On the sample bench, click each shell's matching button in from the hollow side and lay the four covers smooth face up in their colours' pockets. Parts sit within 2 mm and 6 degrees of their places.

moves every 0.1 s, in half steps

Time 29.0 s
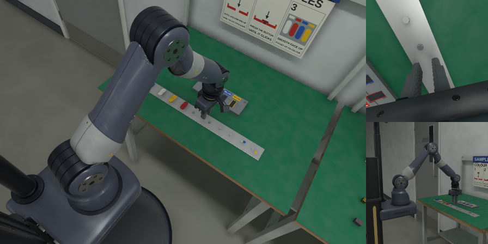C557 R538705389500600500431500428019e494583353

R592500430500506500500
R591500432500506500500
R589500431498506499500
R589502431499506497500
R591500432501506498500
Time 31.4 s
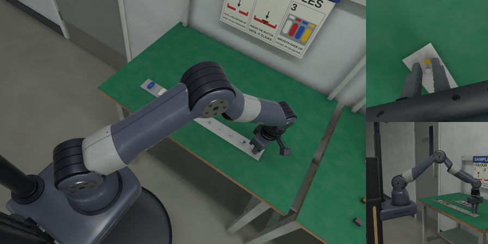C557 R583709356500600500421500439019e519599334

R497520501500510500500
R498516499500508500500
R498508499
R498502499
hold
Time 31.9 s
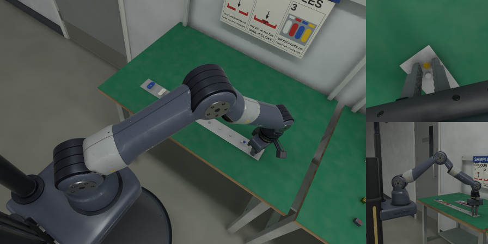C557 R583713356500600500418500443019e520601335

R498498499500500500490
hold
hold
hold
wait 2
R498490499
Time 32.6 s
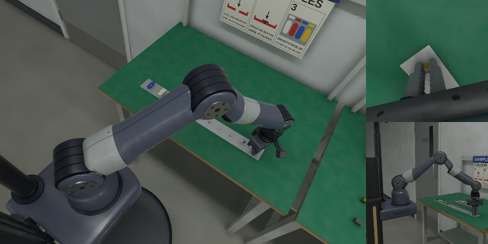C557 R583713356500600500418500443011e520601335

R494482504
R477472516500496500500
R458468529500494500500
R437468546500492500500
R420472558500490500500
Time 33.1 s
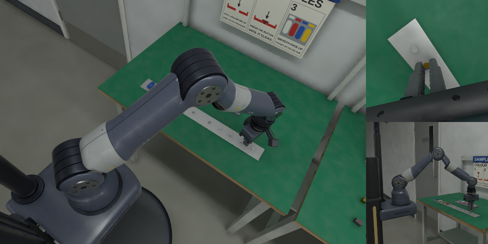C557 R573706364500600500421500439011e514594338

R411478564500490500500
R405486566500490500500
R408494565500488500500
R407498567500488500500
R407500567502490501500
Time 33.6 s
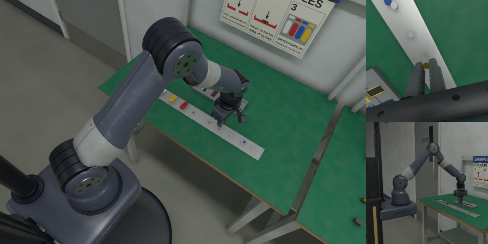C557 R547703382500600499427500431011e500584347

R407500567502490501500
R410500566500488500500
R407502567499488502500
R408502565501488503500
R408500565502488501500
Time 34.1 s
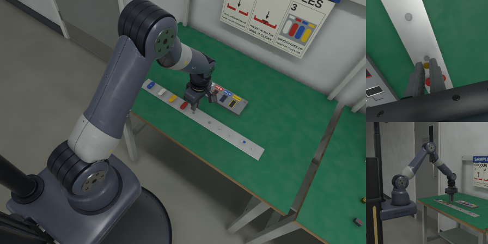C557 R522704401500600499436500424011e487581357

R408500565502490501500
R411502562502490501500
R427506552500490500500
R444506540500492500500
R465506523
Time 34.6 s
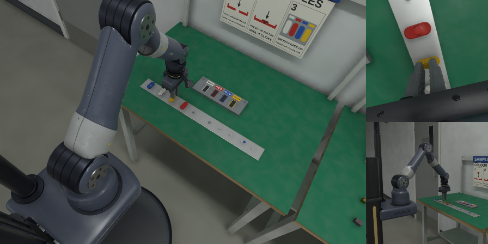C557 R503705415501600499442500418011e476582366

R482504509
R495502502
hold
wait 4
R502498496
hold
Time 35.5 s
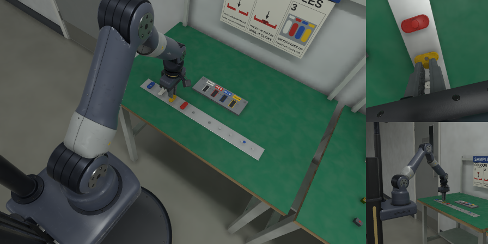C557 R501706416500600500442500419011e476583367

hold
hold
R501506498
R501514498
R501518498
R501518498
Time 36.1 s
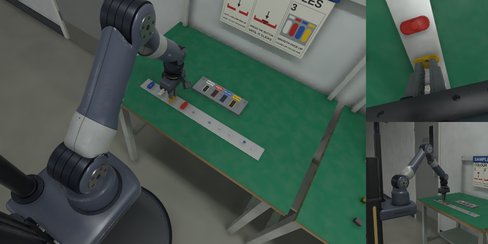C557 R502708416500600500442500419011e476584368

R501514498
R501506498
hold
R501500498500498500506
hold
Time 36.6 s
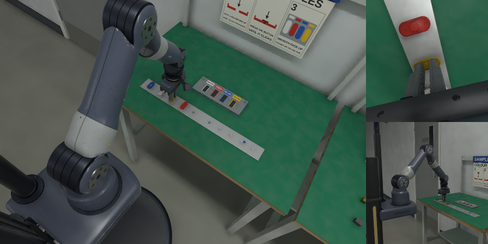C557 R502711416500600500443500418012e477585369

hold
hold
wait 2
R499494497
R499490497
R502492496
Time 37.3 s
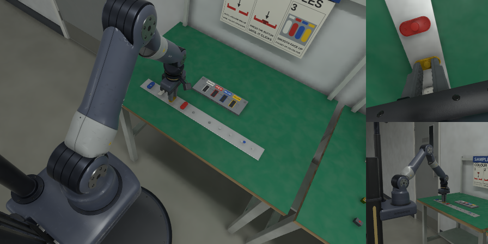C557 R502710416500600500443500418017e477585369

R502496496
hold
R499498497500500500483
hold
R501498498
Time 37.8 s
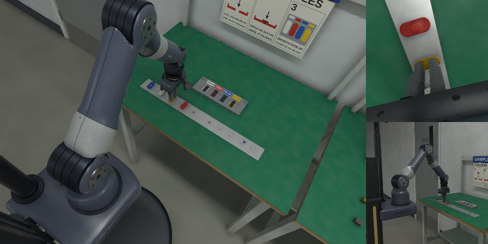C557 R502709415500600499443500418007e477584369

hold
hold
hold
R499502497
R499504497
